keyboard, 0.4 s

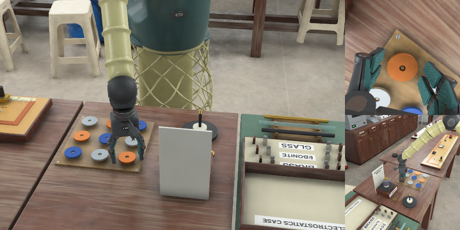R -145 898 1122, 0 100 0, -98 0 -19, 72. Base. Camera 935, 0 56 83, 100 0 0

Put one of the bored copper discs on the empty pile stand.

> x27
